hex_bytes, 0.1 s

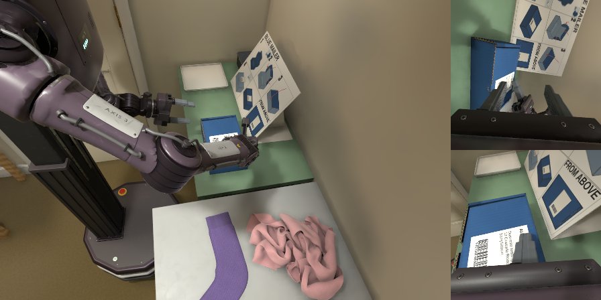R 83 769 645, -5 61 79, 100 0 6, 0. L -102 686 689, 93 31 19, 28 -94 18, 66. Base. Camera 855, 4 80 61, 100 -5 0

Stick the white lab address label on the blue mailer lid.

84480479C800800800C12803802805800800800674800800800
